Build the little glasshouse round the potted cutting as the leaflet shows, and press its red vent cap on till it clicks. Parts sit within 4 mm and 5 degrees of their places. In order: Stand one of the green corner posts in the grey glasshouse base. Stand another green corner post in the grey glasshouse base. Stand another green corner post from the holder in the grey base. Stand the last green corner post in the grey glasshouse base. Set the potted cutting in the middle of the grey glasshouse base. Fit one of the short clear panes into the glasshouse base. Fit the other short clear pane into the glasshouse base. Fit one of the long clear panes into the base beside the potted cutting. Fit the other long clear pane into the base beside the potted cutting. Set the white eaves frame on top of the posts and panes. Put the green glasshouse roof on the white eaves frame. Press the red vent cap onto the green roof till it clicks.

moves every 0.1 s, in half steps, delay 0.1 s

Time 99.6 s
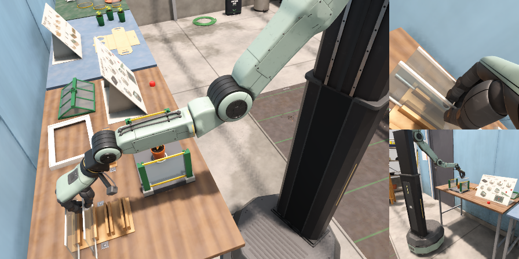C542 R405680372491598515405497468000t519547649i531565650m508566650r487549578e518607401

R500486500i497489496m499491496r500500497
R500472500r500500497
R500458500r500500497
R502448501r500501497
R500448500r500501497
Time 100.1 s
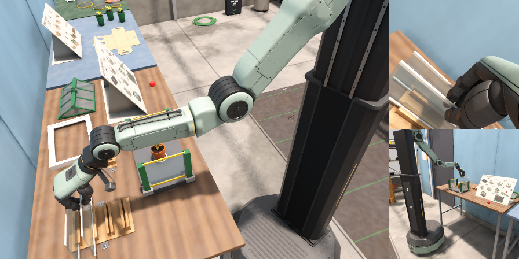C542 R405674372491598515405496468000t519547648i530565650m508565649r487548573e519608402

R500452500
R500460500t503519493r500501497
R500470500
R500484500
Rr500502499
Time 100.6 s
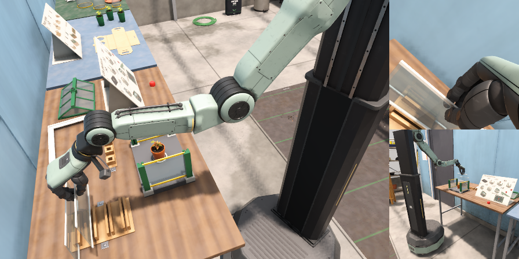C542 R405663372491598515405496468000t519547648i530565650m508565649r487550569e520609402

hold
hold
R506482506
R514462512
R526448528
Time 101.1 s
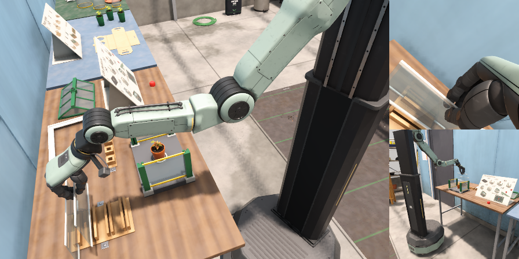C542 R405661373491598515405497468000t519547648i530565650m508565649r487552568e520609402

R541444542502500501500
R552446555502500501500
R557448562
R560452566500500500500
R563456568
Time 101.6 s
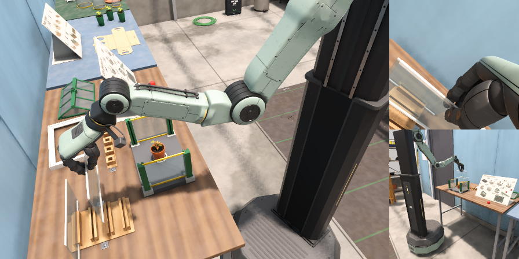C542 R417646385490598515405495468000t519547648i530565650m508565649r487552568e530616408

R565462569
R566464572503500499500
R568468573
R570474574
R570478574501500498500
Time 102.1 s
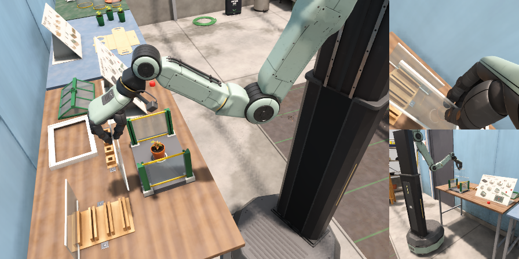C542 R435635404488598516406494468000t519547648i530564650m508565650r487552568e543624416

R569482575503500499500
R569486575
R569490575
R570496576500500500500
R569502575502500501500
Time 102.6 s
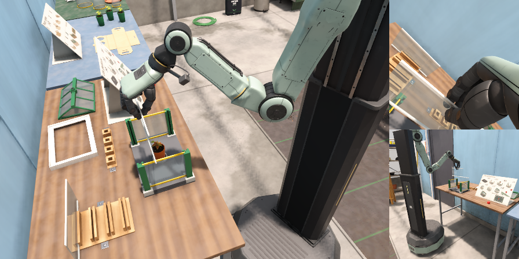C542 R454631425488598516406493468000t519547648i530564650m508565650r487552568e556628423

R565508569
R558514561
R548522551
R536526539
R523526526503500499500
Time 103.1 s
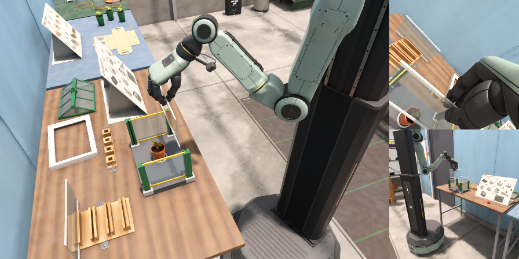C542 R471633442486598517406493467000t519547648i530564650m508565650r487552568e570631424

R513524514
R506514506
hold
hold
R500506500499502502500
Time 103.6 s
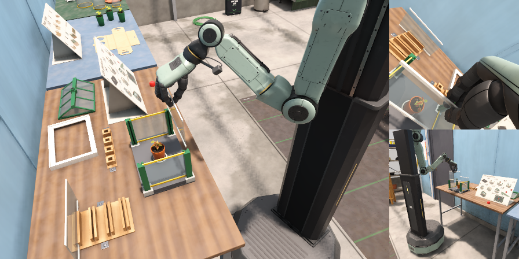C542 R474638446487598518406493467000t519547648i530564650m508565650r487552568e575631423

R499512502
R500512500499500502500i498488495
R500510500
R502508501
R500506500
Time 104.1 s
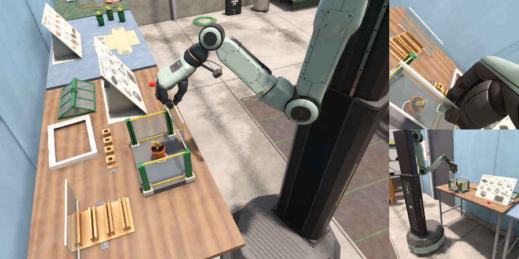C542 R474641446486598517406492468000t519547648i531564650m508565650r487552568e577631422

R502506496
R504504493
R503504495
R500510500498500499500
R499514502496500498500
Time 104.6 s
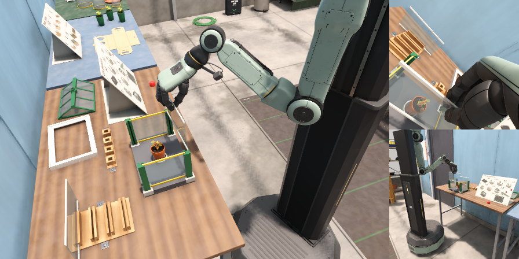C542 R474642446485597517406491468000t519547648i531564650m508566650r487552568e578631422

R498516504496500498500
R499520506496500498500
R498524508495500497500
Ri497491496
R498524504
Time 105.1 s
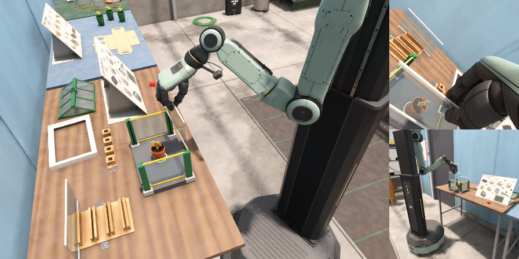C542 R474643447485598514406490468000t519547648i531563650m508565649r487552568e577631422

hold
hold
R501508503
R501498503
R498484504
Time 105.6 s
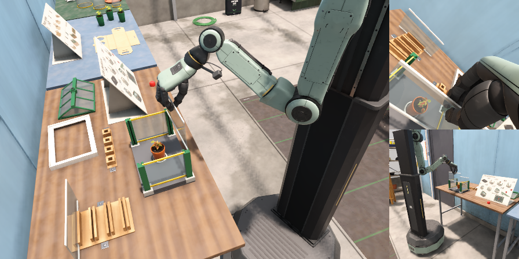C542 R474643447486598513406491468000t518547648i530564650m508566649r487552568e577631422

R497472501
R500468500
R503474499
hold
R498496499
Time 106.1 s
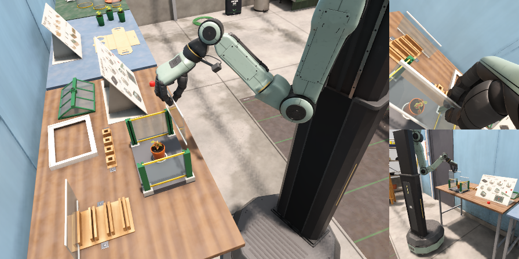C542 R474638447486598513406491468000t518547648i530564650m508566650r487552568e574631424

hold
R500500500
hold
hold
R501504498504502502500
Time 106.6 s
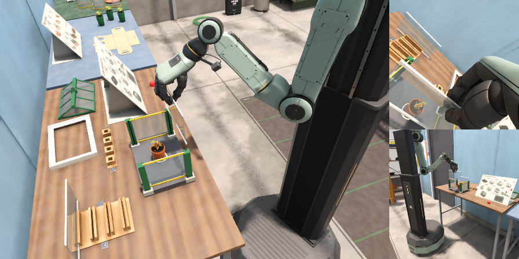C542 R474637447487598513406491468000t518547648i530564650m508566650r487552568e573631424

R502508496505504503500
R503508495507504504500
R502508496507504504500
R501512498
R500514500
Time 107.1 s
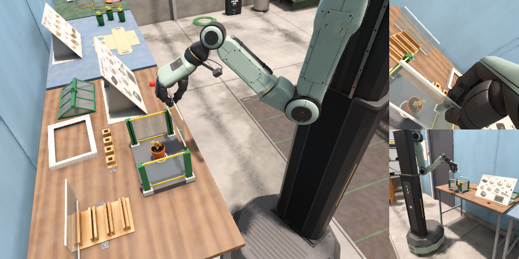C542 R474640447485597519405490471000t518547648i530564650m508566650r487552568e578631422

R500512500
R500510500
R501510498
R501508498
R503506495
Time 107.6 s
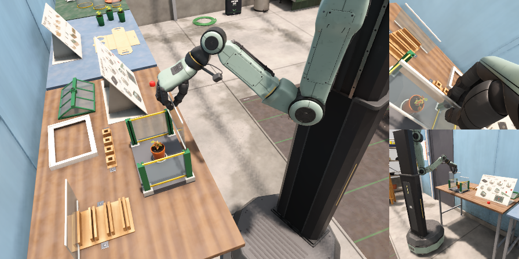C542 R474643447485597519405490471000t518547648i530564650m508566650r487552568e579631421

R504504493
R502504496
R500506500498500499500
R498508504496500498500
R497510505
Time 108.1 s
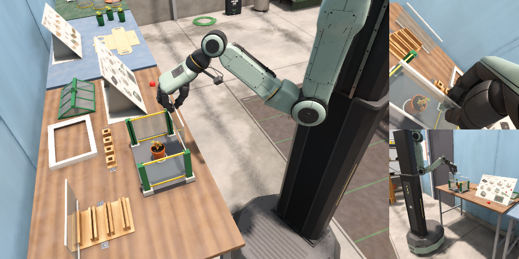C542 R475645446485597518405491471000t518547648i530564650m508566650r487552568e581631420

R499510506496500500500
R499508506
R499504506498500499500
hold
hold
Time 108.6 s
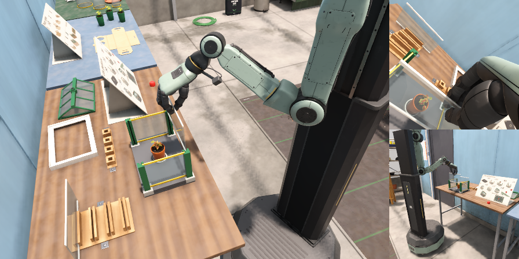C542 R474647447486598515405491471000t518547648i530564650m508566650r487552568e580631421

hold
R499514497
R499530497
R501542498500502500500
R500548500
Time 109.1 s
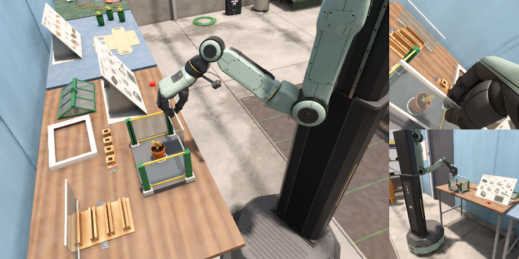C542 R474652447486598515405491472000t518547648i530564650m508566650r487552568e581631420

R500552500
R500552500
R502552501
R503550499
R501546498
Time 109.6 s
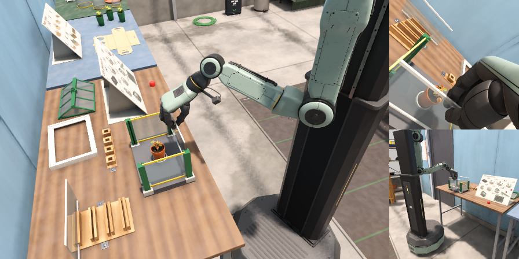C542 R474667447486598515404491472000t518547648i530564650m508566650r487552568e586631418

R498542499
R500532500t502519493m499490495
R500522500
R500512500
hold
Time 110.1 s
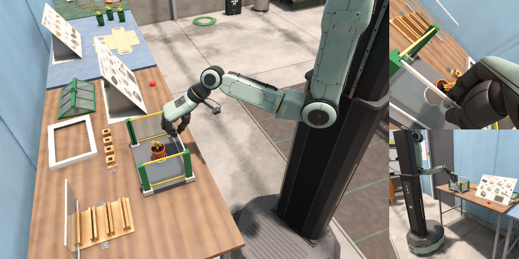C542 R474676447486598515404491472000t518547648i530564650m508566650r487552568e588631417

hold
Rt501510497i499495499m500495498
Rt501500500i500499500m500499500
Rt500499500i500501500m500501500
hold
Rt500500499i500501500m500501500
Ri500502500m500501500
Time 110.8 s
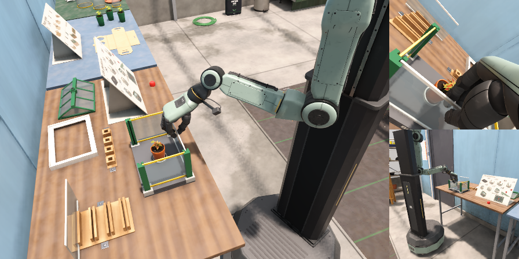C542 R474676447486598515404491472003t518545648i531565650m508567650r487552568e588631417

Rt500496500i500506500m500505500r500500501
Rt501491501i500509500m500508500r500498505
Rt501492501i500507500m500506500r500497508
Rt501496500r500497508
Rt501500500r500499506
Rr500499504
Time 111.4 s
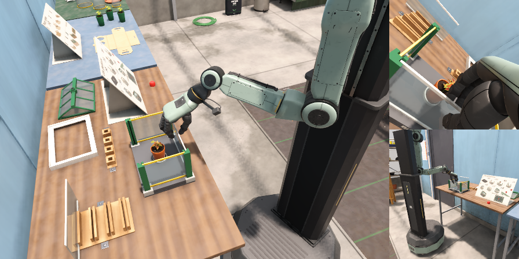C542 R474676447486598515404491472019t519537649i530574650m508574650r487549575e588631417

hold
hold
Rr500500501
R503492499
R504476497
R504462497
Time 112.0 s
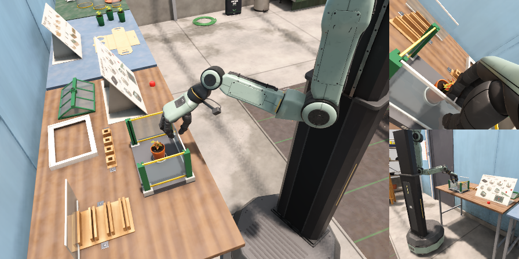C542 R474675447486598515404491472018t519538649i530574650m508574650r487548580e588631417

R505452496
R503454495
R503462495
R502474496
hold
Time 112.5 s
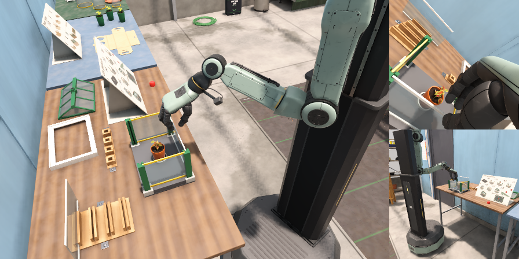C542 R475664446486598515404491472018t519538649i530574650m508574650r487548580e587631418

hold
hold
hold
R500498500
Re497508501
Re495516502
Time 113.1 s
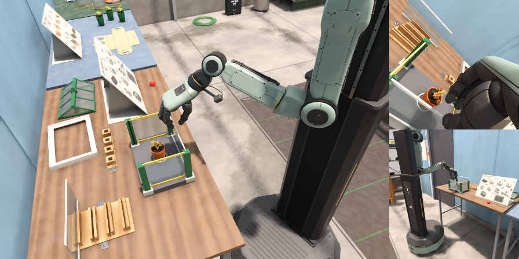C542 R475662445486598515404491472018t519538649i530574650m508574650r487548580e587631418

Re494524503
Re491530504
R500498500e488536505
Re486538506
Re485540508
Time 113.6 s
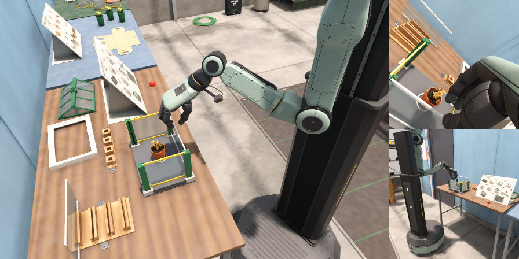C542 R475662445486598515404491472018t519538649i530574650m508574650r487548580e585638419

Re483538507
Re483536507
Re485532508
R500502500e486526506
Re489520503
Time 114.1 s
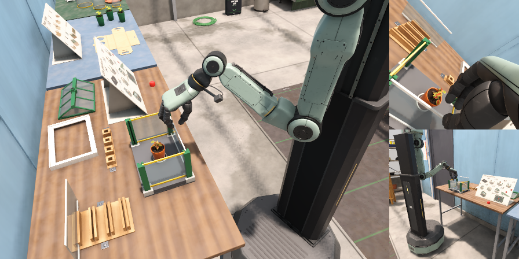C542 R475662445486598515404491472018t519538649i530574650m508574650r487548580e581648420

hold
hold
hold
hold
R487492486
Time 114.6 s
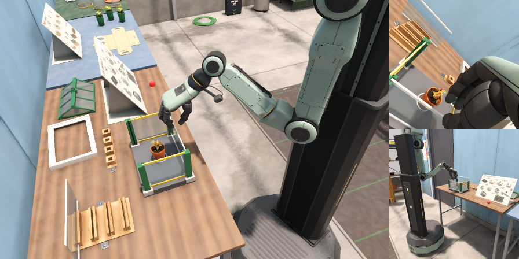C542 R475662445486598515404491472018t519538649i530574650m508574650r487548580e579651421

R470484471501498498500
R454482455502498496500
R440482443
R431486434499500497500
R427490429499498497500
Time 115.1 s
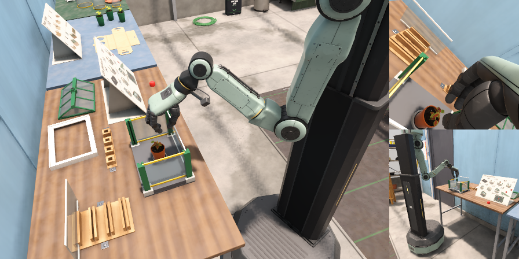C542 R464658434488598516404493472018t519538649i530574650m508574650r487548580e570650423

R423496427499498497500
R423500427
R424504425501498498500
R425506428
R425510428500498500500
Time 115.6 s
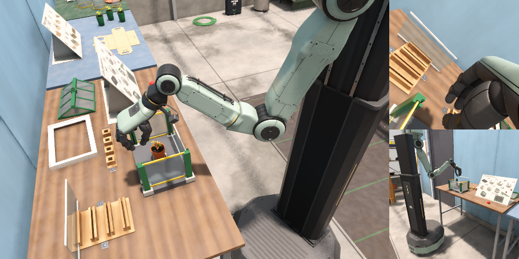C542 R443658414492598517405497470018t519538649i530574650m508575650r487548580e551646420

R423512427498498499500
R423512427
R425512428500500500500
R425514428
R425514428500498500500
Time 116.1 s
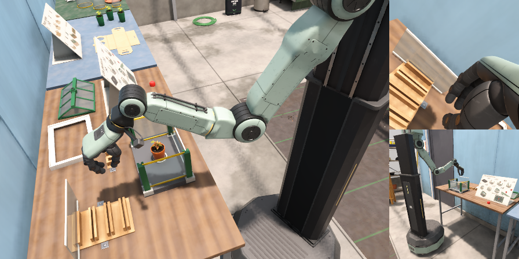C542 R422661394494598517405499470018t519538649i530574650m508575650r487548580e533638412

R425514428
R426514431
R430514435499498502500
R436512441500498500500
R444516452
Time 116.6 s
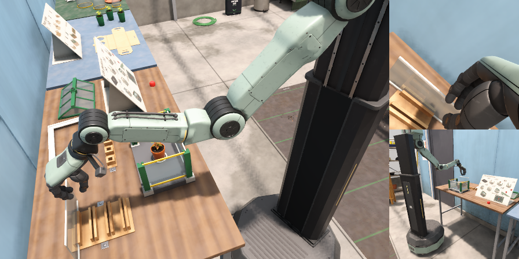C542 R402665374495598518405501468018t519538649i530574650m508575650r487548580e515624402

R455526462497500501500
R463536476
R477544492499498502500
R493550505
R499544511
